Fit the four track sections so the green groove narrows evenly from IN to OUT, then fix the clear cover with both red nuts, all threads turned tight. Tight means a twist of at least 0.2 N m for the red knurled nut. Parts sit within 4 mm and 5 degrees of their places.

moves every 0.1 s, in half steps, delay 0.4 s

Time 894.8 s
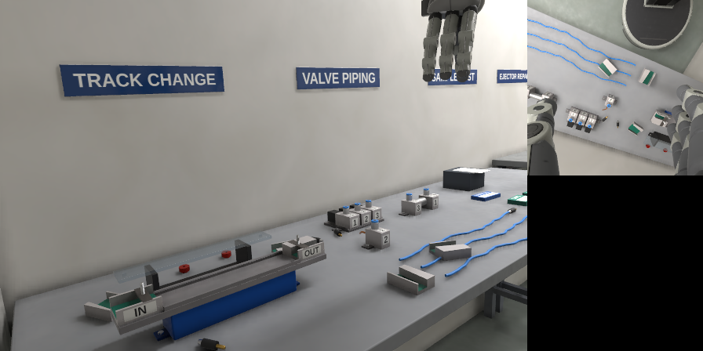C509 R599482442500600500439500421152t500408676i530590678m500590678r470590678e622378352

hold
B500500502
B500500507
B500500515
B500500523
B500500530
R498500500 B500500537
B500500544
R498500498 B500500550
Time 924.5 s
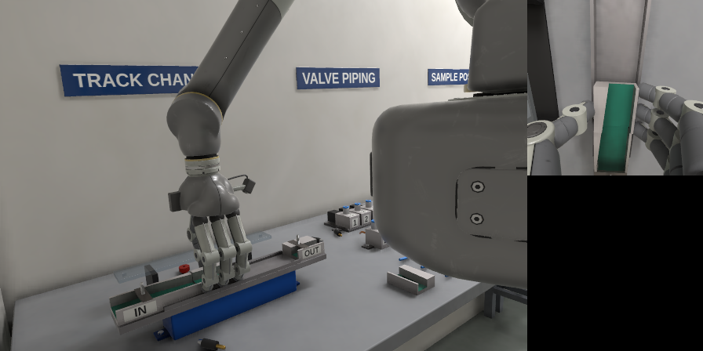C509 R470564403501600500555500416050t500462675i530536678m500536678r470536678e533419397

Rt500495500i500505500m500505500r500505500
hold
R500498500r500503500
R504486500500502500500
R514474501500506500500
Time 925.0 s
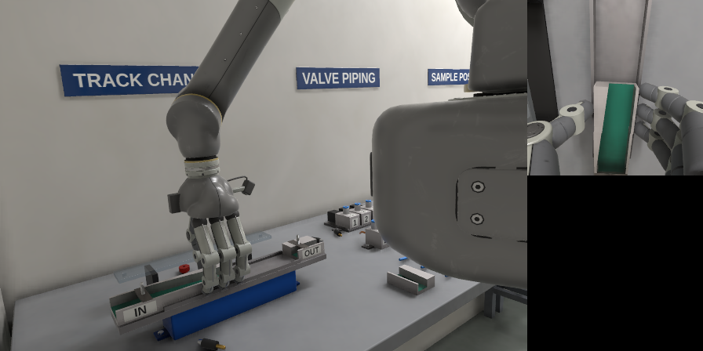C509 R470565403501600500555500416058t500458676i530540678m500540678r470540678e532420397

R536466506500516500500
R559464508500528500500e553464485
R581470513500538500500e565462480
R597478516500546500500e565460476
R603484518500548500500e562462474
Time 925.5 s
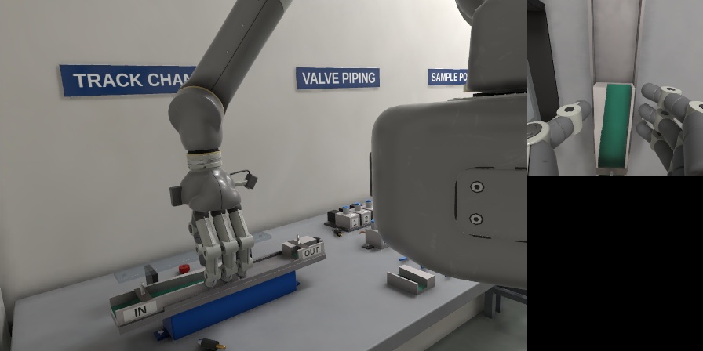C509 R472561403500600500551500414064t500455676i530543678m500543678r470543678e534417396

R603488516498550500500e560468472
R605494515498550500500e556474472
R605496517500550500500e553476475
R605498517500550500500e551480477
R605502517500548498500e549486477
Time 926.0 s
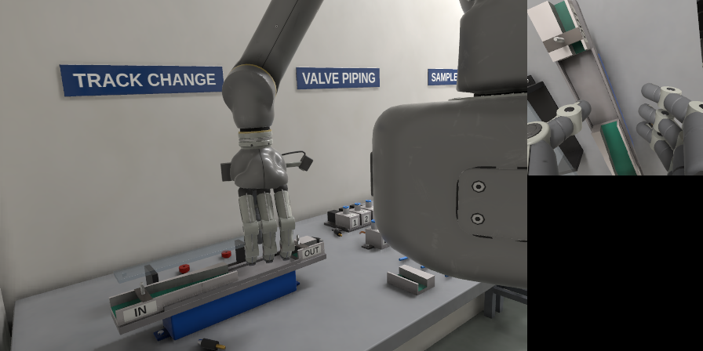C509 R499554407500600500509500400064t500455676i530543678m500543678r470543678e554404388

R605504517500548498500
R605506515500550500500
R603508518500550500500
R603514518500550498500
R601524516500548498500
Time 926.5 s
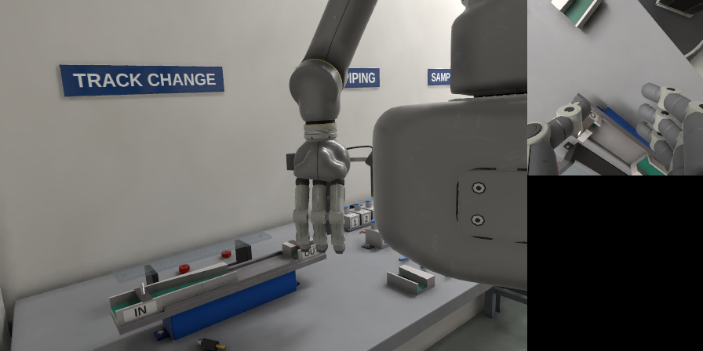C509 R526554411500600500467500406064t500455676i530543678m500543678r470543678e565400382

R597532516500546500500
R583544513500538500500
R561554510500528498500
R534548506502518498500
R512536503
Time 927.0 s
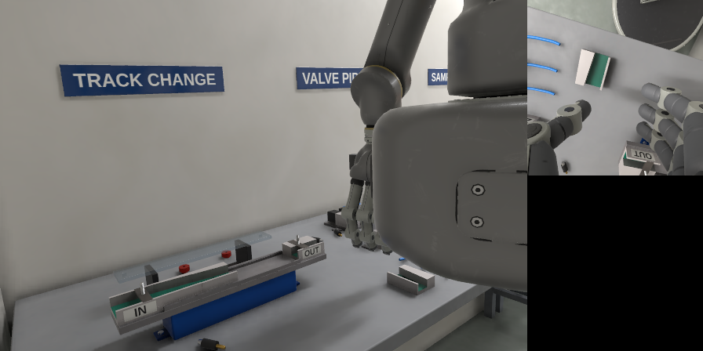C509 R554558416500600500427500432064t500455676i530543678m500543678r470543678e578400379

R502518500
hold
R500500500500500500500
hold
hold
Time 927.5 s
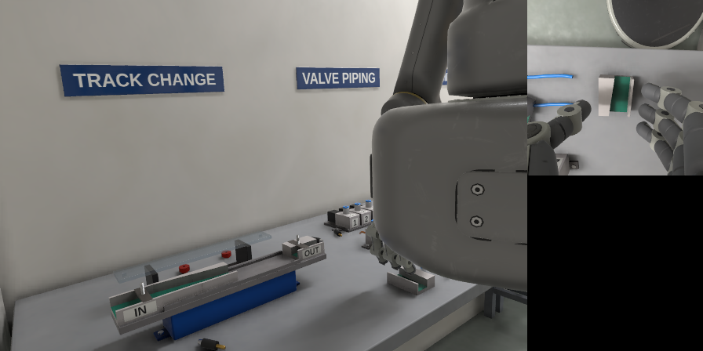C509 R566570418500600500415500447064t500455676i530543678m500543678r470543678e582408385

R498514500
R498528498t500501500m500499500r500499500
R498534500t500504500i500498500m500498500r500498500
R500532500t500503500i500497500m500496500r500497500
R500526500t500505500i500495500m500495500r500495500
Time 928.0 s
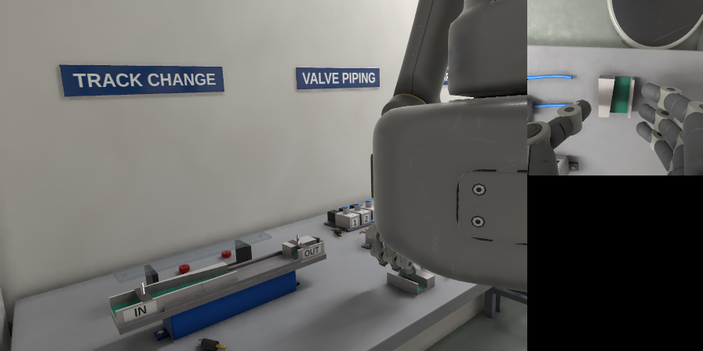C509 R566571418500600500415500447064t500455676i530543678m500543678r470543678e582409386

R500518498t500505500i500495500m500495500r500495500
R500510500i500495500m500495500r500495500
Rt500501500i500499500m500499500r500499500
Rt500511498i500495499m500494499r500495499
Rt500522494i500489497m500489497r500489497
